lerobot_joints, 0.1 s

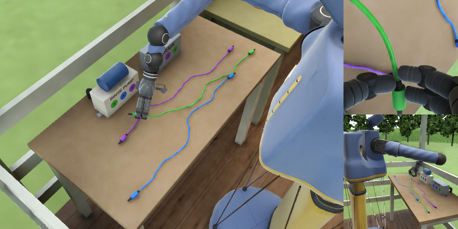R joints 78 39 -95 111 -47 -2 47, 684 42 107, 2 59 -81, -35 76 54, 5, tips 0 -17 159, 15 5 160, -15 16 161. Torso joints 880. Base. Camera 240 773 1274, 22 -55 -81, -93 -37 0
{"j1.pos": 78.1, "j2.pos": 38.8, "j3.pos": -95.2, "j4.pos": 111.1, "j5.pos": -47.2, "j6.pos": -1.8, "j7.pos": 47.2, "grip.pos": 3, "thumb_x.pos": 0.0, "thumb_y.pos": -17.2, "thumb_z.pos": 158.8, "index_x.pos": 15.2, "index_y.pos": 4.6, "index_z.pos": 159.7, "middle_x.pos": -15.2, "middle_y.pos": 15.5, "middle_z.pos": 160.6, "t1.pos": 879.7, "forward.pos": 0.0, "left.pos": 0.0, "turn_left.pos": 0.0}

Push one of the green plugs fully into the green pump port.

{"j1.pos": 75.7, "j2.pos": 40.6, "j3.pos": -94.0, "j4.pos": 110.7, "j5.pos": -42.9, "j6.pos": -3.1, "j7.pos": 51.9, "grip.pos": 0, "thumb_x.pos": 0.0, "thumb_y.pos": -7.2, "thumb_z.pos": 153.8, "index_x.pos": 15.2, "index_y.pos": -2.3, "index_z.pos": 155.7, "middle_x.pos": -15.2, "middle_y.pos": 6.5, "middle_z.pos": 156.6, "t1.pos": 880.3, "forward.pos": 0.0, "left.pos": 0.0, "turn_left.pos": 0.0}
